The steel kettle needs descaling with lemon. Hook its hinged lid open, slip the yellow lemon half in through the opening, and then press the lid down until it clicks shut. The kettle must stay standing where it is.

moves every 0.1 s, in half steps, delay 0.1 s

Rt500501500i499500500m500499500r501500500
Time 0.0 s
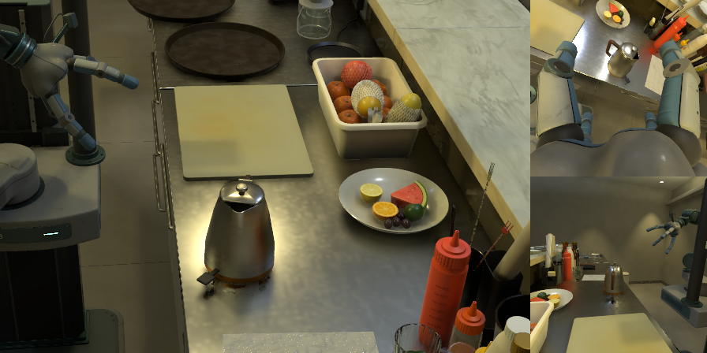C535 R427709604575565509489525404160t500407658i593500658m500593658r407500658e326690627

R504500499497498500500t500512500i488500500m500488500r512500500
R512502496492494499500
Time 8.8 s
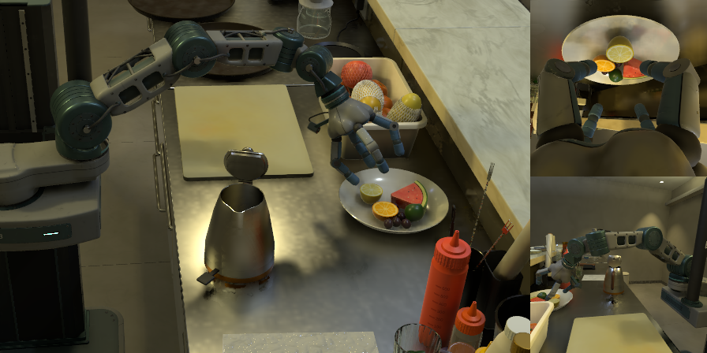C535 R568769658557575466582453534098t500441658i558500657m500558657r442500657e464709668

R500498500
hold
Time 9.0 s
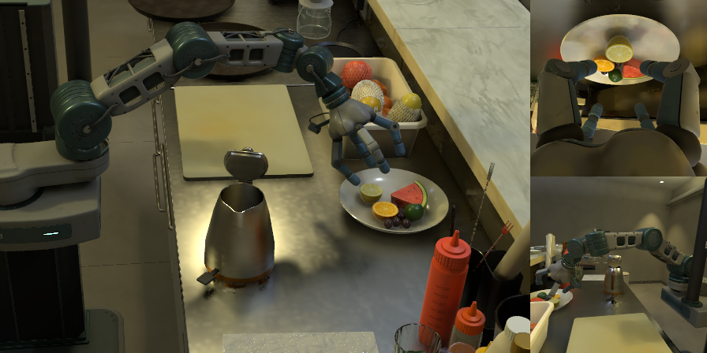C535 R568768657557574466581453534098t500441658i558500657m500558657r442500657e464709668

hold
R505522496
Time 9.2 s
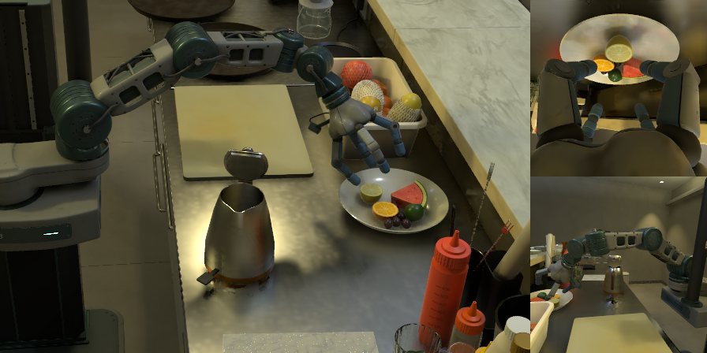C535 R569768658557574466581453534098t500441658i558500657m500558657r442500657e464709668

R511546494
R516558491
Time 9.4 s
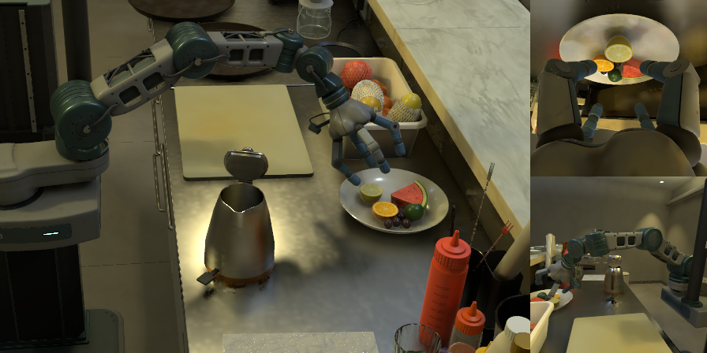C535 R569771657557574466581453534098t500441658i558500657m500558657r442500657e465711667

R514550492
R511538494
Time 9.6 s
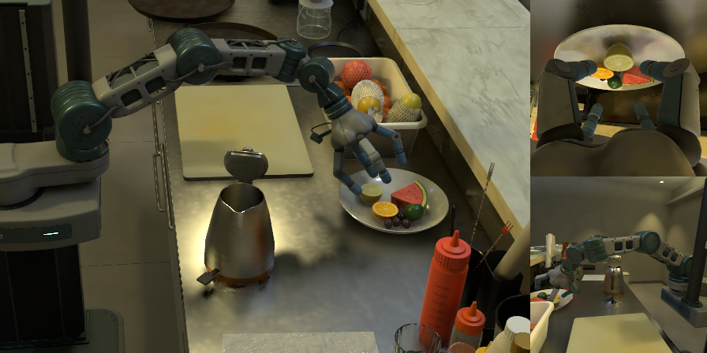C535 R571776657557574466581453534098t500441658i558500657m500558657r442500657e466713667

R508528497
R503514498
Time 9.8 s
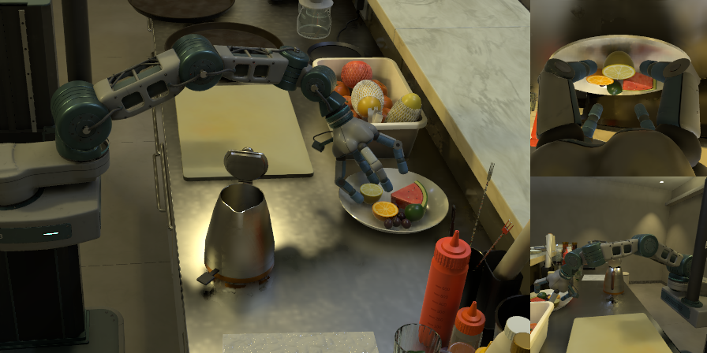C535 R572780656557574466581453534098t500441658i558500657m500558657r442500657e468716667

hold
hold
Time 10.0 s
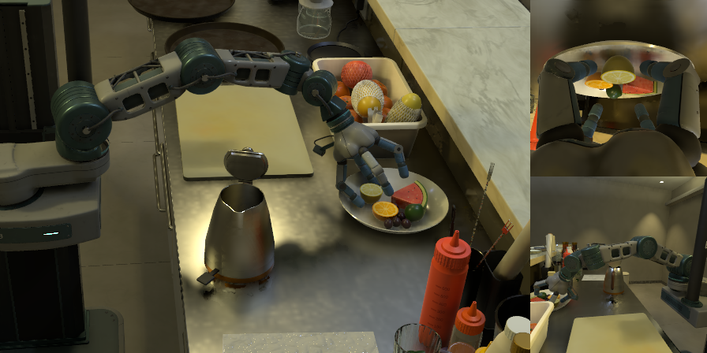C535 R572782656557574466581453534098t500441658i558500657m500558657r442500657e468718667

hold
Rt500506499i494500500m500494500r506500500
Rt500512499i488500500m500488500r512500500
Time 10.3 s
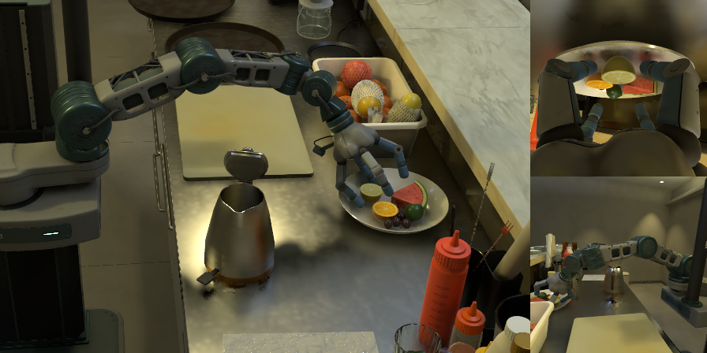C535 R572782656557574466581453534098t500441658i558500657m500558657r442500657e468717667

Rt500512500i488500500m500488500r512500500
Rt500512500i488500500m500488500r512500500
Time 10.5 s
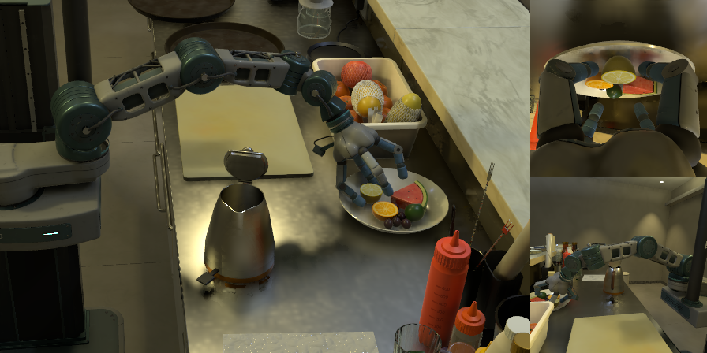C535 R572782656557574466581453534082t500450657i551500657m500551657r449500657e468717667

Rt500511500i488500500m500488500r512500500
Rt500499500i501500500m500488500r512500500
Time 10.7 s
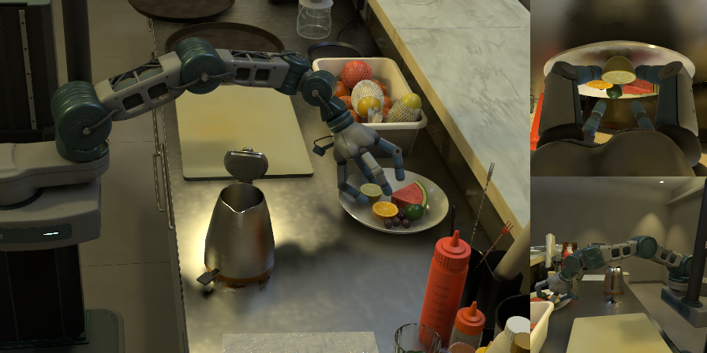C535 R572782656557574466581453534073t500454657i546500657m500546657r454500657e468717667

Rm500488500r512500500
Rt500503499i495500498m500499499r501500499
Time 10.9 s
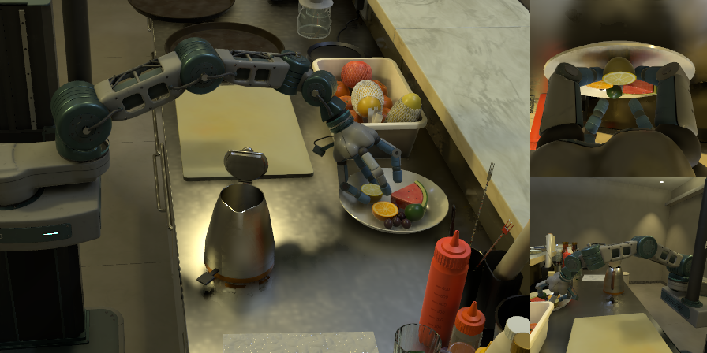C535 R572782656557574466581453534063t500455658i546500658m500537657r463500657e468717667

Rt500508499i490500498m500499498r501500498
hold
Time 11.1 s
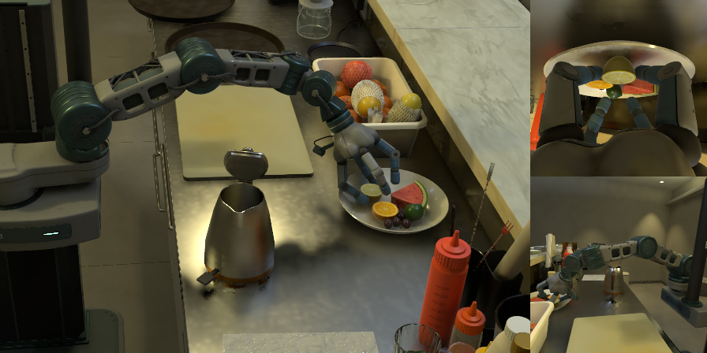C535 R572782656557574466581453534060t500454657i546500657m500534657r466500657e468717667

R500496500
R500482500
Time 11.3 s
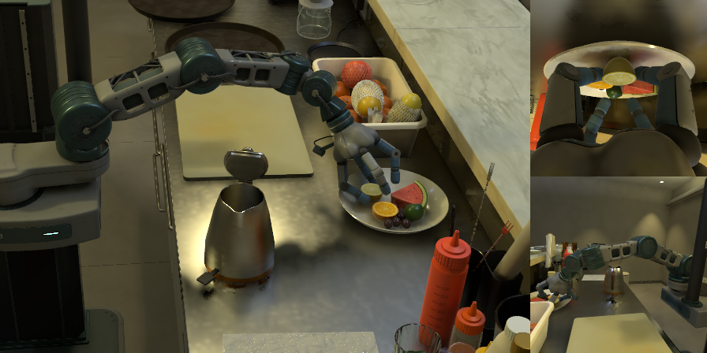C535 R572782656557574466581453534058t500457657i545500657m500535656r465500656e468717667

R500460500
R495434496
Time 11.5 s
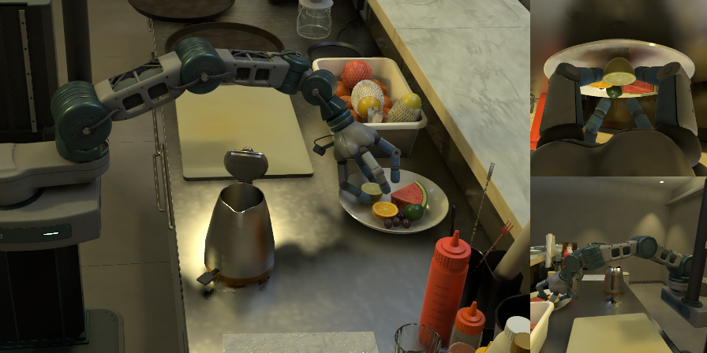C535 R572781656557574466581453534058t500458657i545500657m500534655r466500655e468717667

R488416491503502500500
R477406480503504500500
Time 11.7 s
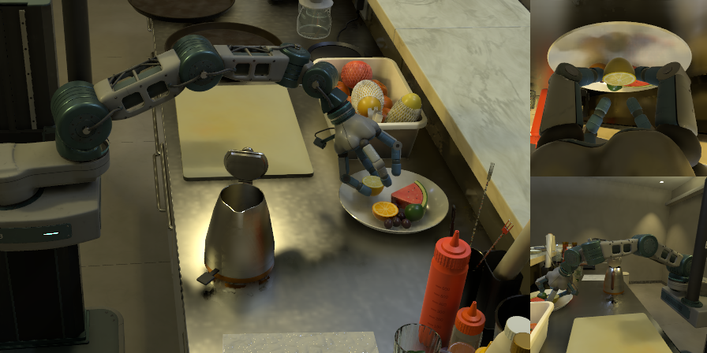C535 R572775656558574466581453534057t500458657i545500657m500534655r466500655e467715667

R469402468503506500500
R463400463506506501500
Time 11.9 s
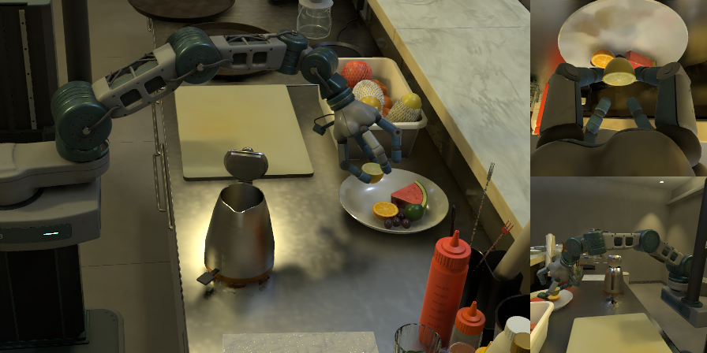C535 R569763653557575466582452532057t500458657i545500657m500534655r466500655e463706664

R459402458507506502500
R455404456507508502500
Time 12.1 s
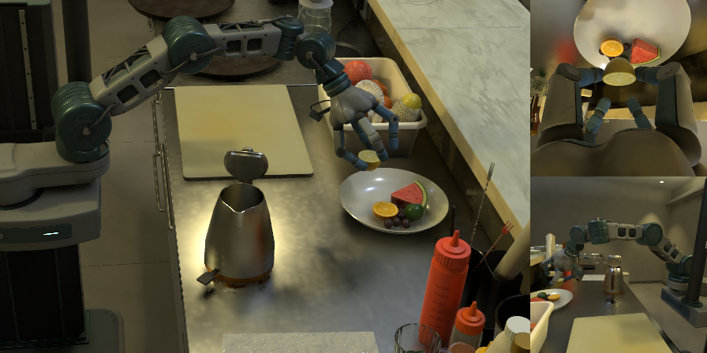C535 R565752649556576466582452529057t500458657i545500657m500534655r466500655e460699661

R452410456508510501500e464454482
R447418449511512502500e460454477
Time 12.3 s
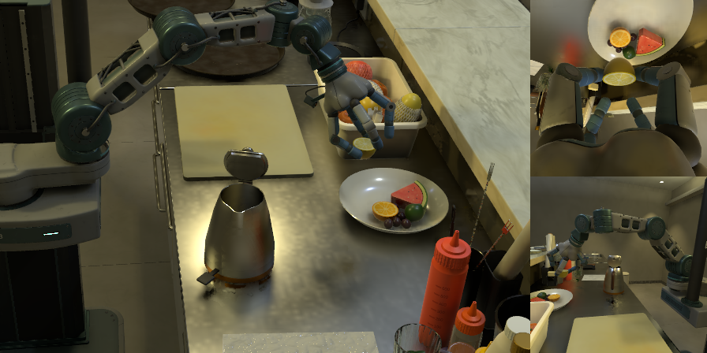C535 R562745646555576467583452527057t500458657i545500657m500534655r466500655e458696660

R441426441514516502500
R435436433517520502500
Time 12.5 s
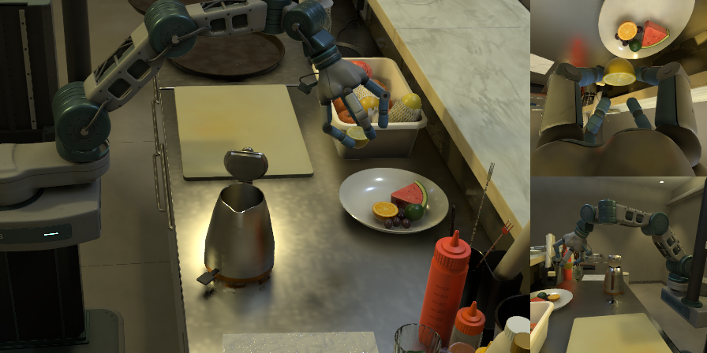C535 R557736641554578468584451522057t500458657i545500657m500534655r466500655e454691657

R432448429520522503500
R427462429521522504500
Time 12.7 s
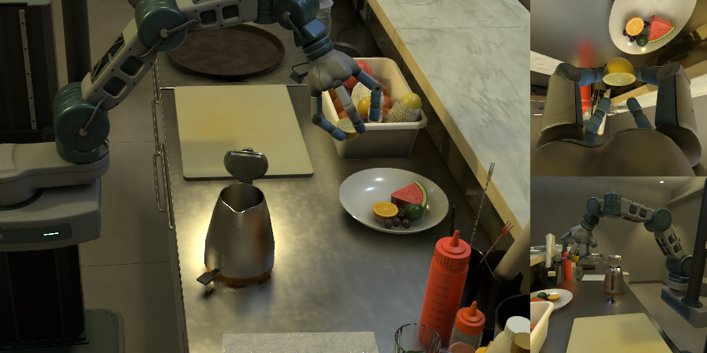C535 R548728633551581469586450511057t500458657i545500657m500534655r466500655e446684651

R425472426522524503500i492501499
R425480426524526505500i492501499
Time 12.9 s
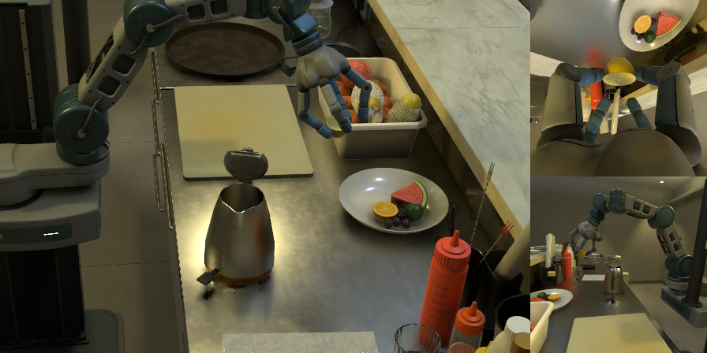C535 R541724626547583472587451500057t500458657i545500657m500534655r466500655e440680645

R425486426525526504500i492501499
R426490428525526504500i492502498
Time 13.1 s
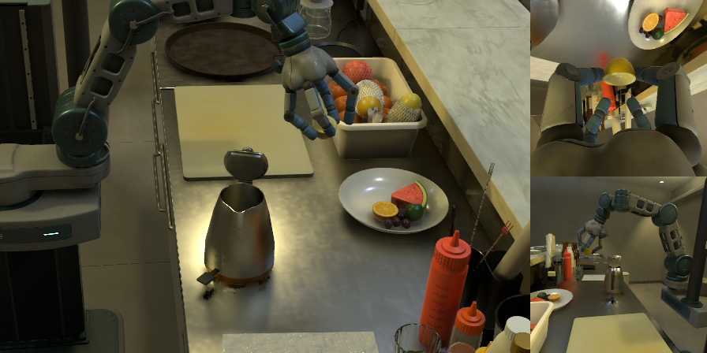C535 R535723620545585474587452491057t500458657i544500657m500534655r466500655e437679643

R424492427525526504500i492502498
R425492429525526504500i492502498
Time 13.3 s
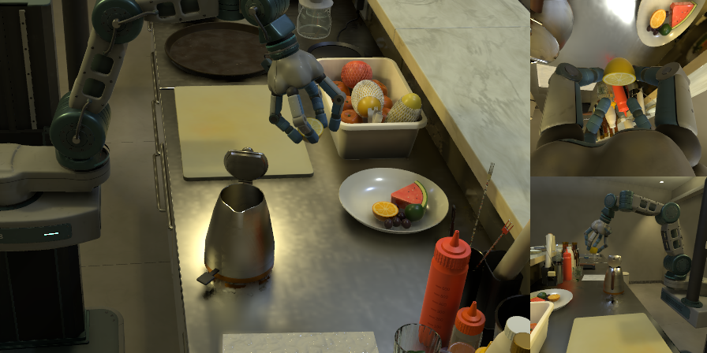C535 R527722612542588477586454478057t500458657i544500658m500534655r466500655e431676637

R426492430525526504500i493502499
R428492434525524504500i493502499
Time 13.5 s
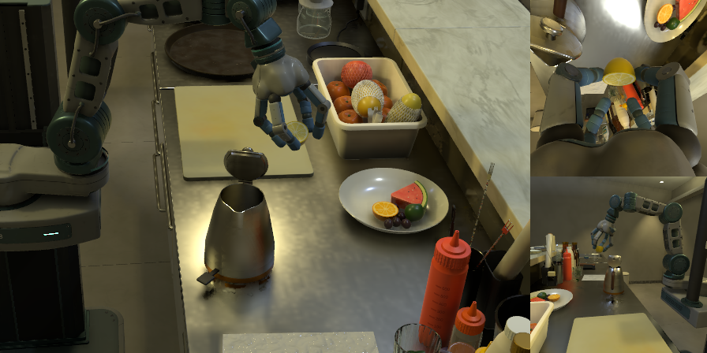C535 R519721605539590481584457466058t500458657i544500657m500534655r466500655e425674631

R429494435522524503500i493502499
R432498439522524503500i492502498
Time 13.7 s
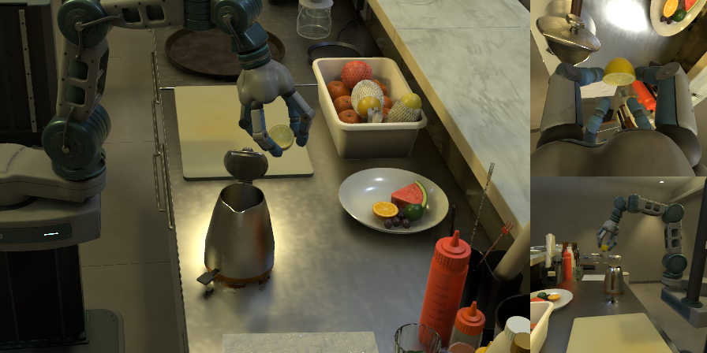C535 R509720597536592487580462453057t500458657i544500658m500534655r466500655e416673623

R438506447524524502500i492502498
R447526462524522502500i492502498e466498451
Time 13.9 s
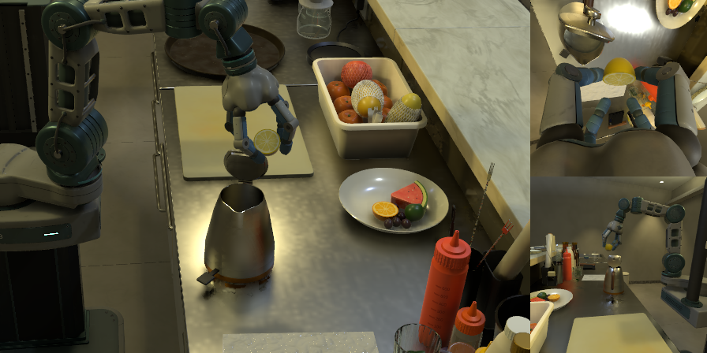C535 R504720592535593489576466445057t500458657i544500658m500534655r466500655e414673620

R460546483522520503500i493502498e475498469
R478560504520518503500i493502498
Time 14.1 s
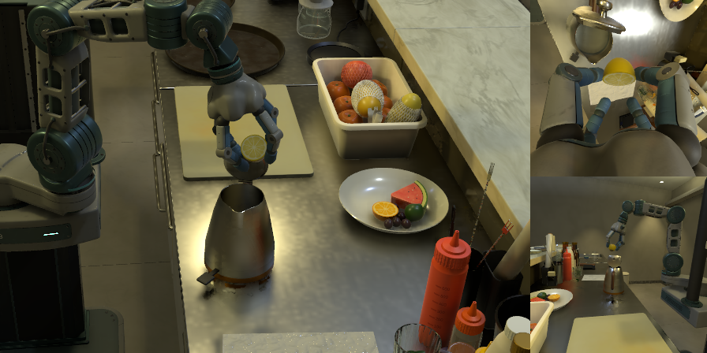C535 R498722588533594494571471436057t500458657i544500657m500534655r466500655e410673615

R490566513517516502500i493502498
R495566516514512502500t500504499i493502499
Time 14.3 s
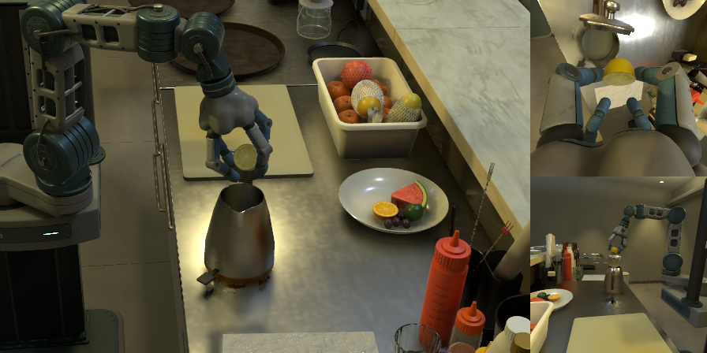C535 R495728588532595499567476430057t500458657i544500657m500534655r466500655e408673613

R499560518510510500500i493502499
R498554514506508501500i493502499
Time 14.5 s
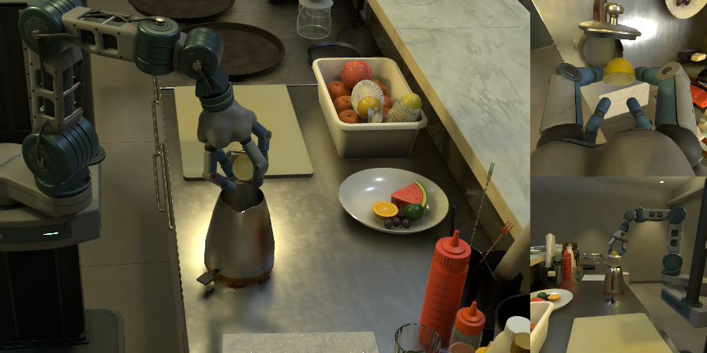C535 R495737590531595503563481425057t500458657i544500657m500534655r466500655e407673613

R498546511503504500500i492502498
R500536507i492502498
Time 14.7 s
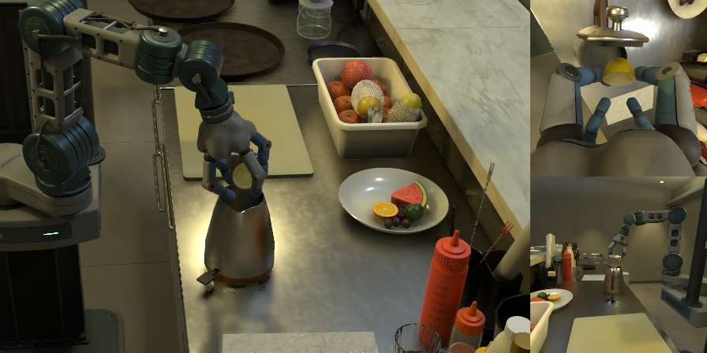C535 R495741591531595503561482423057t500458657i544500657m500534655r466500655e407673613

R500526503i492502498
Ri493502498
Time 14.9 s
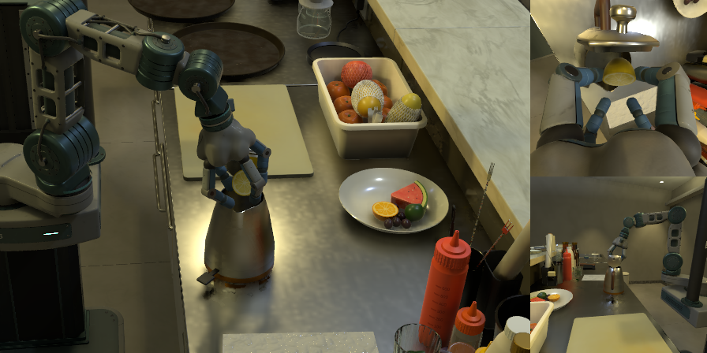C535 R495746592531595504561483423058t500458657i544500657m500534655r466500655e408673614

Ri493502499
Ri493502499
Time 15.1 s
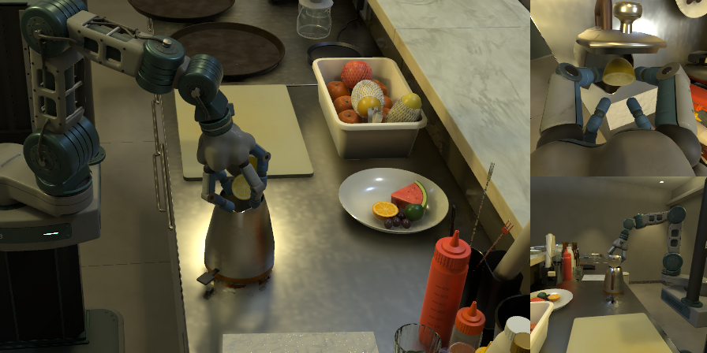C535 R495747592531595504561483423058t500458657i544500657m500534655r466500655e408673614

R500500500i493502499
Ri492502498
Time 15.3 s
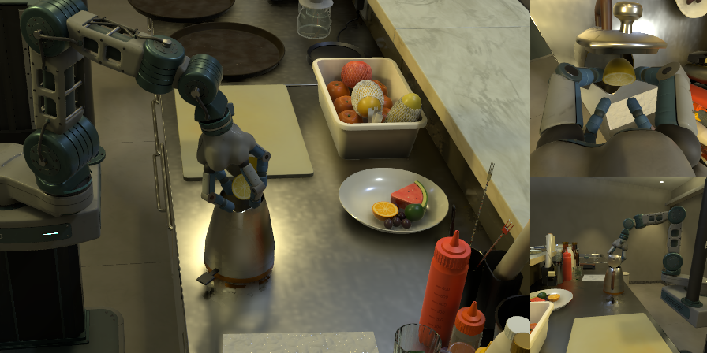C535 R495747592531595504561483423058t500458657i544500657m500534655r466500655e408673614

Rt500502499i496501499
Rt500500501i500500499
Rt500498500i502500500m500502500r498500500
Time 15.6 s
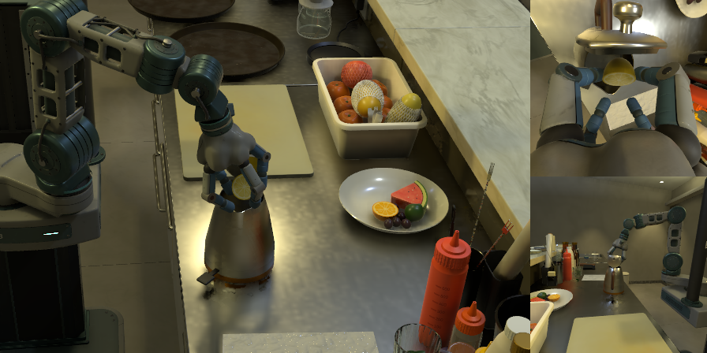C535 R495747592531595504561483423058t500457657i544500657m500534655r466500655e408673614

Rt500496500i504500500m500505500r495500500
Rt500490499i510500500m500514501r485500501
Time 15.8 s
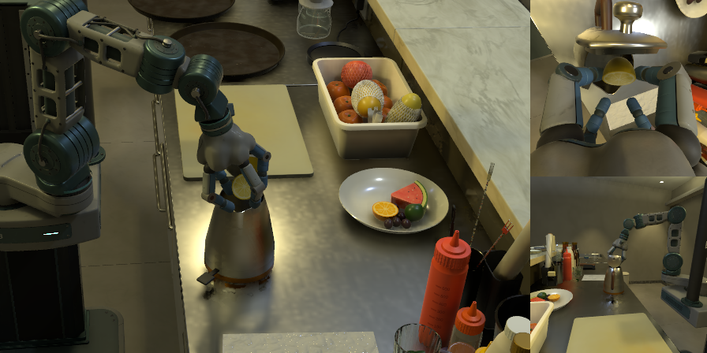C535 R495747592531595504561483423059t500456658i546500657m500535655r465500655e408673614

Rt500485500i515500500m500518502r482500502
Rt500490500i510500500m500516502r485500502
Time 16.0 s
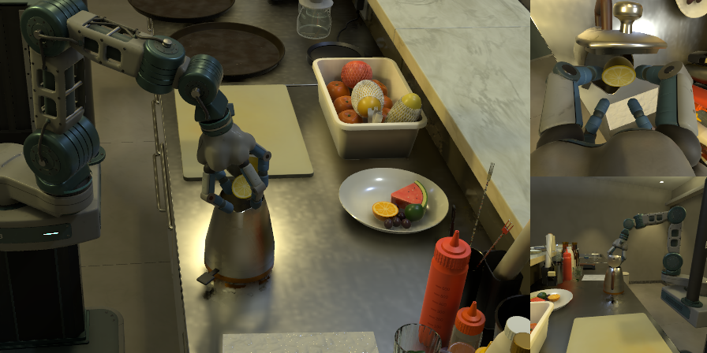C535 R495747592531595504561483423068t500452657i549500657m500539656r460500656e408673614

Rt500497500i502500500m500510501r491500501
Rr495500500
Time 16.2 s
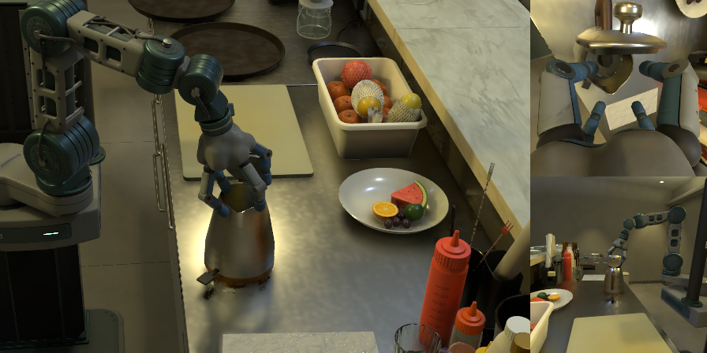C535 R495747592531595504561483423089t500442658i558500657m500551657r449500657e408673614

hold
R498490501
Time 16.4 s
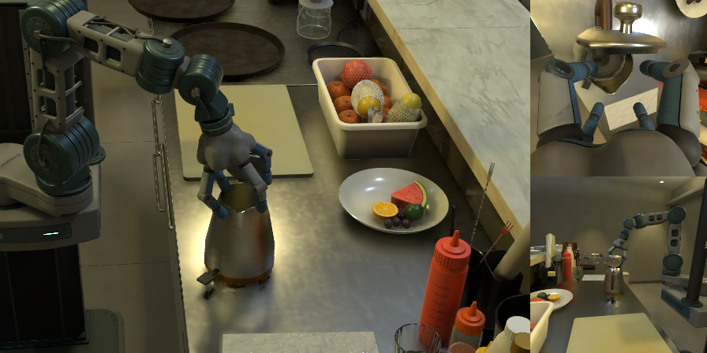C535 R495747592531595504561483423093t500443657i557500657m500555658r446500657e408673614

R496472501m500501500
R492450503498496497500
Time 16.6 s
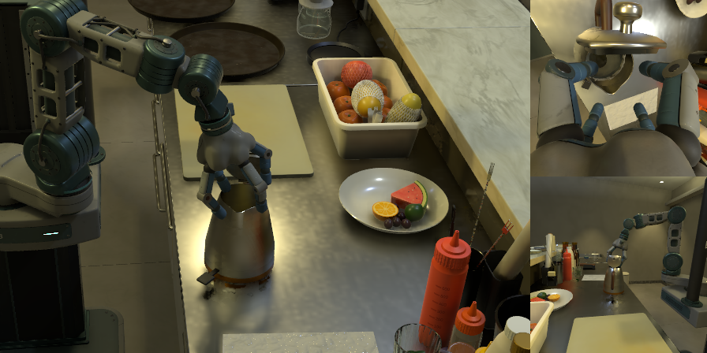C535 R495747592531595504561483423093t500443657i557500657m500555657r444500657e408673614

R490430507491490492500
R489420516486486488500
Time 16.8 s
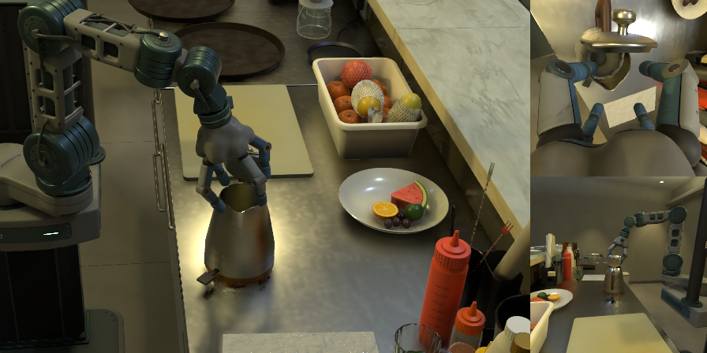C535 R494740593533594503562481424093t500443657i557500657m500556657r444500657e404673615

R491420524482482483500
R494430532480480480500
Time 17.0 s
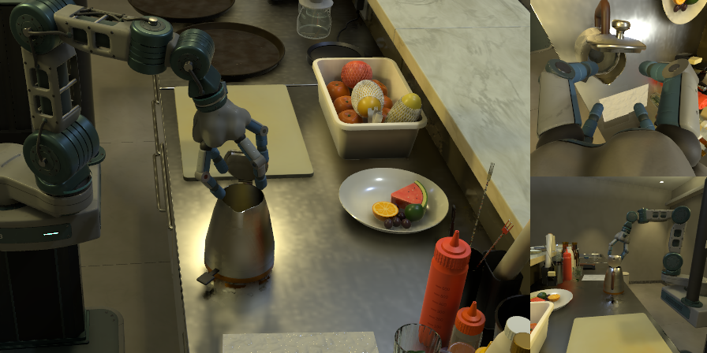C535 R493733594536593500565475428093t500443657i557500657m500556657r444500657e401673616

R496442535477478480500
R503454540477478480500
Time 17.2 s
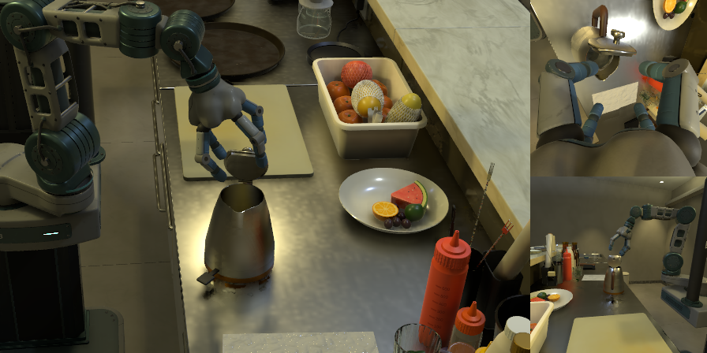C535 R493726597543590497567466435093t500443657i557500657m500556657r444500657e396673619

R509468546478478481500
R514484549478478481500
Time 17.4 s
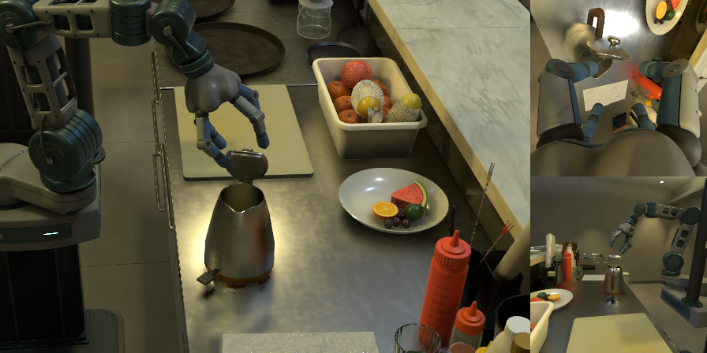C535 R493721601550586493569455443093t500443657i557500657m500556657r444500657e391675623

R518494554477478480500
R518500554477478480500
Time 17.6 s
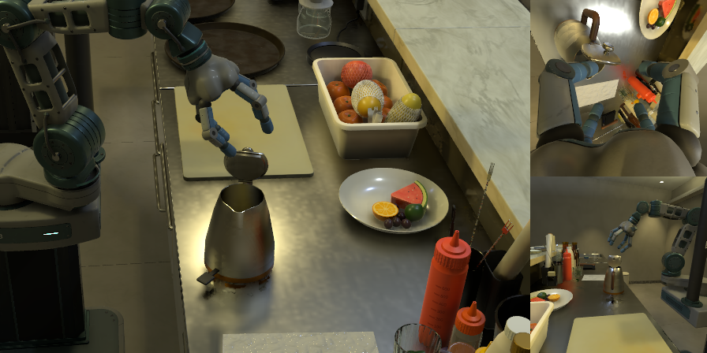C535 R495718606556582491570447453093t500443657i557500657m500556657r444500657e388676626

R516500555477478480500e471516529
R517502552480478480500
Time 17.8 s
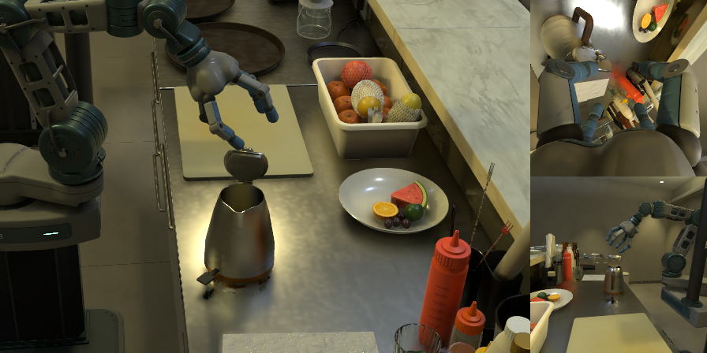C535 R497718612563577489569438463093t500443657i557500657m500556657r444500657e385677629

R515506551480480480500
R519514538481482482500
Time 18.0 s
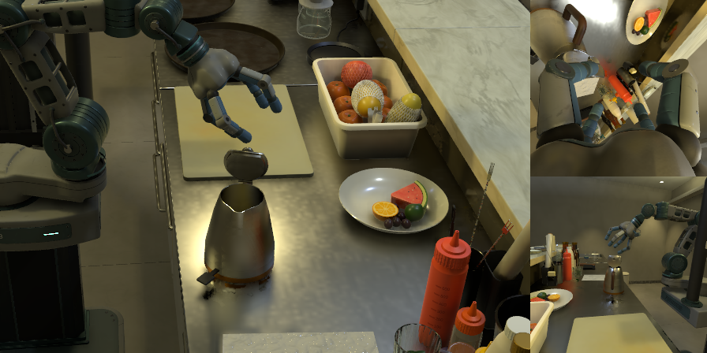C535 R499718617569571489567431474093t500444657i557500657m500556657r444500657e382679631

R523528520484484485500
R524534505489488488500
